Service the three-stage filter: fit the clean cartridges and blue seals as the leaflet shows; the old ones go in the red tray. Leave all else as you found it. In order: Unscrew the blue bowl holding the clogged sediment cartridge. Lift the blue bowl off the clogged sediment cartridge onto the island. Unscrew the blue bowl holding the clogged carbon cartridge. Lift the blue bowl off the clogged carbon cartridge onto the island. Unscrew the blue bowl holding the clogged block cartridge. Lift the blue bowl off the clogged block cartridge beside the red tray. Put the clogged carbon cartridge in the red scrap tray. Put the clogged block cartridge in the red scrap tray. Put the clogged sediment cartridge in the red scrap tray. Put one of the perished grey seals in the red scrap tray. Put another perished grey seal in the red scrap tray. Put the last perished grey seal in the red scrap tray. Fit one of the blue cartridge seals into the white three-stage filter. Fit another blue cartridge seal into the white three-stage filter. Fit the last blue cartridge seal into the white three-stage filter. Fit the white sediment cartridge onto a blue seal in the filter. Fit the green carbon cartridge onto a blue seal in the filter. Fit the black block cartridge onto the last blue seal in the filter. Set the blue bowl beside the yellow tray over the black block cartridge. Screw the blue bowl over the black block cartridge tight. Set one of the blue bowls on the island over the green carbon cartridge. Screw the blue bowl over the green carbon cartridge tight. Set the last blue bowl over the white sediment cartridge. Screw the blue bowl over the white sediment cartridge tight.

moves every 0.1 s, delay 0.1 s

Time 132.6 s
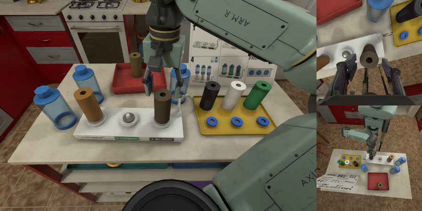C549 R504571327500600499597500474068e578540286 E513548

R500516500
R500512500
R500507500
hold
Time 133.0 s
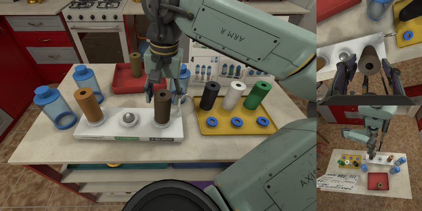C549 R504578327500600499597500474068e579543285 E513548

hold
R500500500500500500474
hold
hold
hold
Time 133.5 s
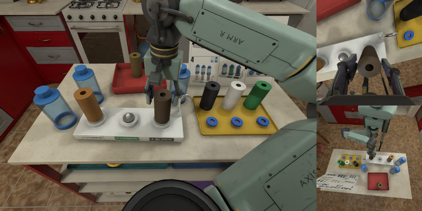C549 R504579327500600499597500474063e579543285 E513548

hold
hold
hold
hold
